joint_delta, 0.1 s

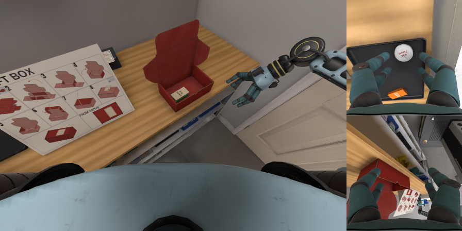R joints 91 80 -96 106 -58 72 19, 431 -268 959, 0 57 -82, -100 0 0, 96, tips 19 -56 131, 19 56 131, -19 56 131, -19 -56 131. L joints 93 99 -103 36 -81 84 52, 165 793 908, 1 -1 -100, -43 90 -1, 59, tips 19 37 131, 19 -37 131, -19 -37 131, -19 37 131. Torso joints 678. Base. Head 0 63. Camera 115 1 1358, 46 0 -89, -1 -100 0

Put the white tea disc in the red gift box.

R500500500500500500500501t500500500i500500500m500500500r500500500 L494510490518509489577501t500500500i500500500r500501500 B500500500 E500500
